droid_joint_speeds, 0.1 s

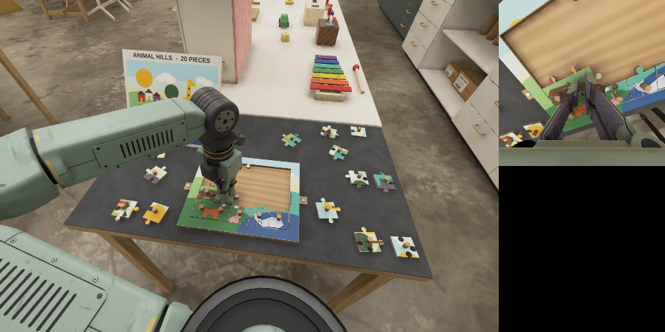R joints -87 106 87 131 76 82 -17, 564 126 34, 0 1 -100, -44 -90 0, 9. Torso joints 582. Base. Camera 233 12 529, 65 10 -75, 15 -99 0

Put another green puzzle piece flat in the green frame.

[0.00, 0.00, 0.00, 0.00, 0.00, 0.00, 0.00, 0.78, 0.000, 0.000, 0.000, 0.00]
